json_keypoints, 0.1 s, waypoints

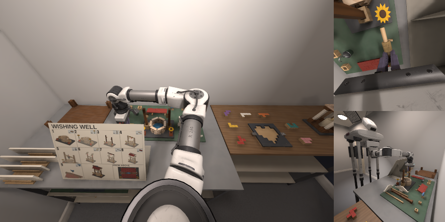R 673 253 111, 1 1 -100, -100 1 -1, 9. Base. Camera 252 2 642, 72 2 -70, 3 -100 0
{"arm": {"points": [672.6, 251.6, 230.6, 687.8, 252.4, 110.7, 659.0, 252.7, 110.5]}, "base": [0.0, 0.0, 0.000]}

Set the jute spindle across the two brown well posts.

{"arm": {"points": [675.4, 213.0, 281.6, 686.1, 212.2, 161.6, 665.9, 212.4, 161.5]}, "base": [-0.4, 0.3, 0.001]}
